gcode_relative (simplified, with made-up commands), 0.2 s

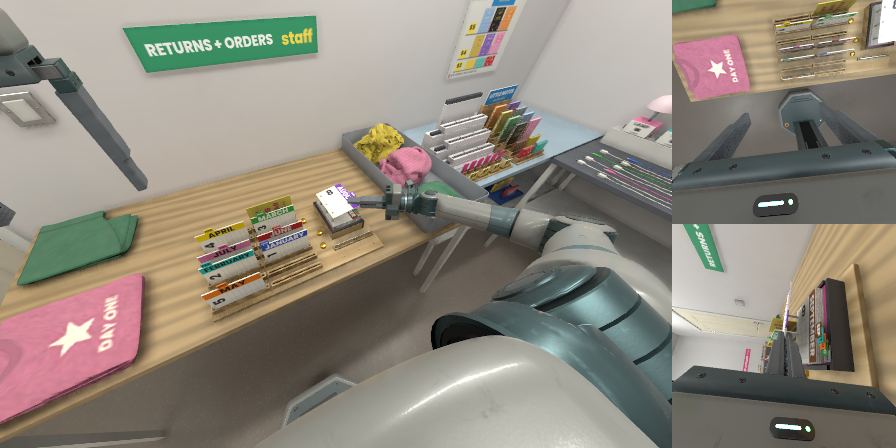R 613 -355 924, 62 77 -15, -6 -14 -99, 2. L 461 153 1279, 0 0 -100, 0 -100 0, 128. Base. Camera 124 -38 1463, 59 -31 -75, -46 -89 0

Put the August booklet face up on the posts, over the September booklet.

T1 G91 G1 X-0.3 Y0.0 Z-3.0 A0.0 B0.0 C0.0 S0.3
